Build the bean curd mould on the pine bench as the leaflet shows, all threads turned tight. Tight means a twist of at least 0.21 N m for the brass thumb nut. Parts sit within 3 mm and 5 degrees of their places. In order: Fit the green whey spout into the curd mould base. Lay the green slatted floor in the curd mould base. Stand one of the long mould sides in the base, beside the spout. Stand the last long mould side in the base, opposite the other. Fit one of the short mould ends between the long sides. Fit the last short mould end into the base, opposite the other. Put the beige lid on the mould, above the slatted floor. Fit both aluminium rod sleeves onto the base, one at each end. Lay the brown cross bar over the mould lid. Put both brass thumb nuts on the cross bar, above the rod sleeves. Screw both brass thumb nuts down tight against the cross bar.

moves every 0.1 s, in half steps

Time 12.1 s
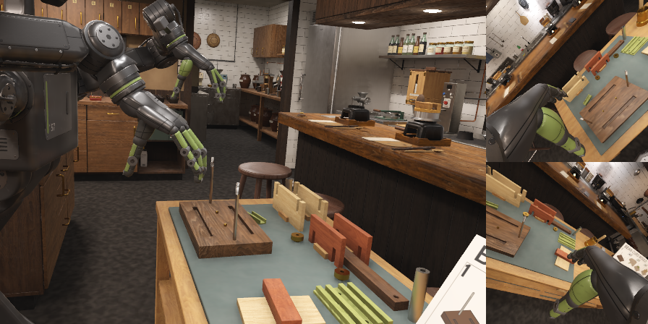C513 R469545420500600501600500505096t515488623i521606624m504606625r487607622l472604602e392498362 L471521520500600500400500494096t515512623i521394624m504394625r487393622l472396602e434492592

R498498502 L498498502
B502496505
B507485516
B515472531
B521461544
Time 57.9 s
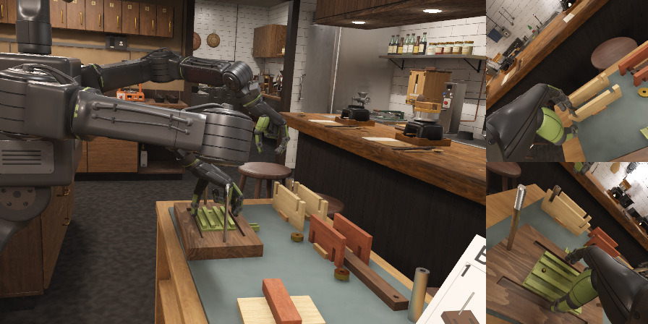C513 R487587497501600501596499527088t515495625i524599626m506599625r490541564l478540558e492529419 L523554536501600500404501471036t515479624i524427626m506427625r490460566l479461559e436503575

R498462500r500500502l501500501
R498462498l501500501
R498468498
Rl500499501
R498494500
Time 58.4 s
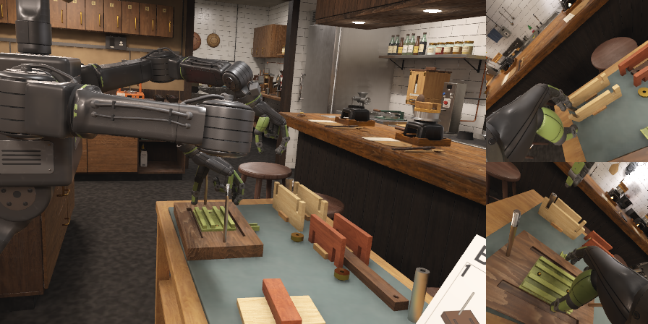C513 R487580497501600501596499527088t515495625i524599626m506599625r490541566l478539559e493525419 L523554536501600500404501471036t515479624i524427626m506427625r490460566l479461559e436503575

hold
hold
R514496490t500510500i500490500m500489500 L507510493t500496500i500505499m500505500
R532492476t500511500i500489500m500488500 L520524489
R563484459t500510500i500489500m500488500e499484439 L541548480i500504500
R587480444t500510500i500489500m500488500e498476421 L557566472t500497500i500501500
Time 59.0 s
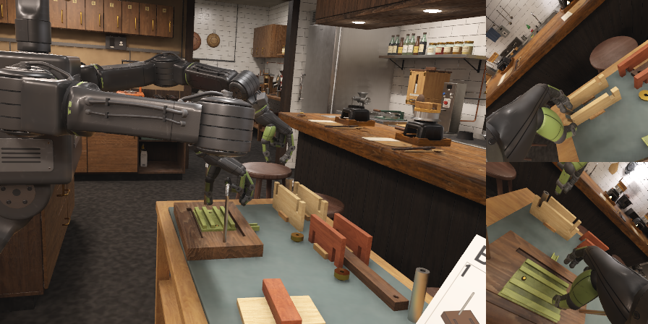C513 R497578491501600501596499527065t515506625i524587626m506586625r490541566l478539559e493523411 L529562534500600500404500471028t515475624i524432625m506432625r490460566l479461559e441506572

R603476434t499510500i500489500m500488500e493476414 L559572470t501489498i499505499m500505498r500499498l500500498
R603478430500498500500t500510500i500489500m500488500 L546570477500498500500t500498500i500502500m500502500r500499500l500501500
R605468433t500509500i500488500m500488500 L528542486500498498500t500492498i499505499m500505499r500500498l500500499
R605476433500498500500t500509500i500494500m500495500 L507534495t499506501i501497501m500497501r500500501l500500501
R605472435t500509500i500494500m500495500 L498514500l500500501
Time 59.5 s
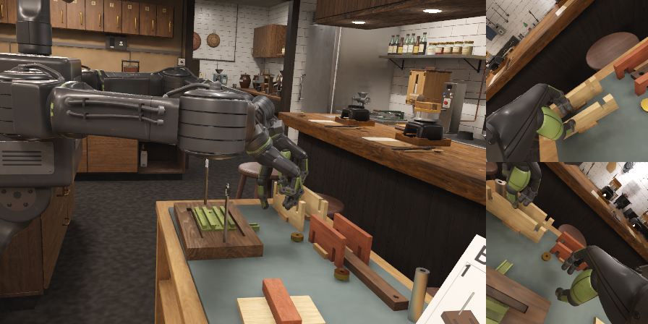C513 R526572473501600501596499528034t515521625i524571626m506570625r490541566l478539559e489519390 L538576529500600500404500471020t515470623i523435625m506435625r490460565l479461559e449516562

R604472437t500504499i499496499m500497499e487488464 Le502508498
R605474435500498498500t500503500i500497500m500498500e488488474 Li500499500r500500501e502500498
R605476435t500507498i499496499m500497499e492492483
R594480441t500499500i500501500m500501500
R578480453t499500500i500501500m500501500
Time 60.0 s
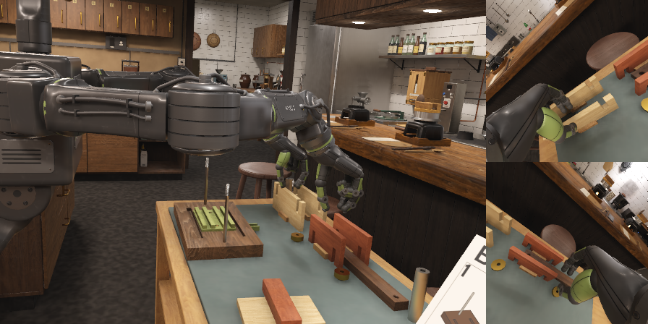C513 R554565457501600501596498529025t515527624i523567625m506567625r490541566l478539559e487517384 L538576529500600500404500471027t515474624i524432625m506432625r490460566l478461559e449515562

R545502472500498500500t500498501
R516516490
R500514500
R496504501
hold
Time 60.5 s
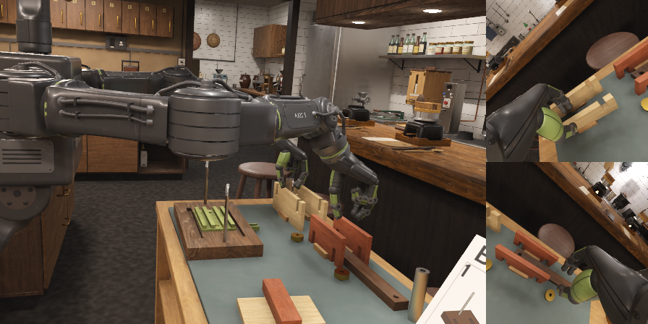C513 R558568454501600501595499530027t515526625i524568625m506568625r490541566l478539559e487518384 L538576529500600500404500471027t515474624i524432625m506432625r490460566l478461559e449516562

R496498501
hold
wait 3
R495496503
hold
hold
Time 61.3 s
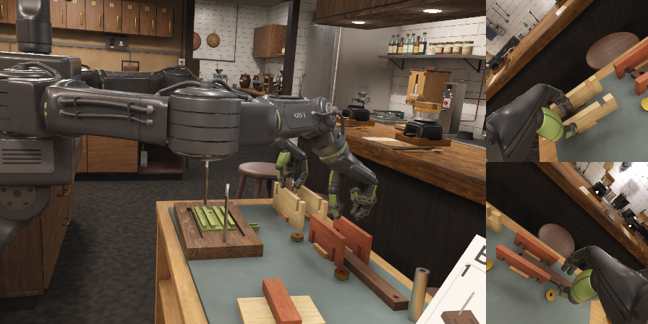C513 R558568455501600501595498530027t515526625i524568625m506568625r490541566l478539559e487518384 L538576529500600500404500471027t515474624i524432625m506432625r490460566l478461559e449516562

hold
L496504501
L495512503
L495522503
L498528502
R498498502 L498528502
